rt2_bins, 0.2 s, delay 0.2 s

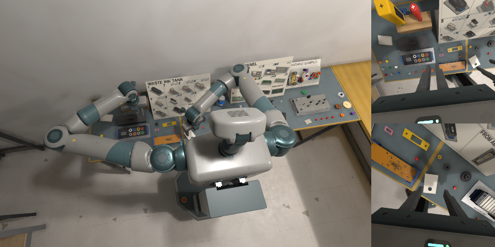R 325 74 91, 0 -1 -100, 43 -90 1, 70. L 415 372 260, 0 0 -100, 0 -100 0, 16. Base. Camera -93 177 1265, 38 -5 -92, -16 -99 -1

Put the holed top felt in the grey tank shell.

0 128 128 127 128 128 128 116 128 128 128 128 128 128 224 128 128 128
